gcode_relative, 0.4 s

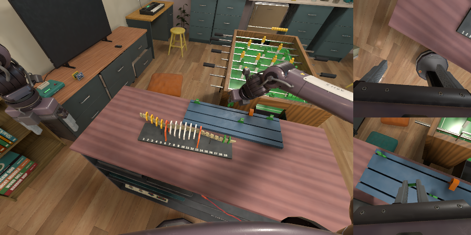R 640 -351 164, 53 3 -85, 6 -100 0, 17. L 471 366 266, 0 0 -100, 0 -100 0, 110. Base. Head -7 50. Camera 133 -9 677, 64 -7 -77, -11 -99 0

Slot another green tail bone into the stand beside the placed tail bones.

T1 G91 G1 X-41.9 Y25.1 Z0.6 A-0.3 B-0.2 C16.1 S0.0
T2 G91 G1 X0.1 Y0.0 Z0.0
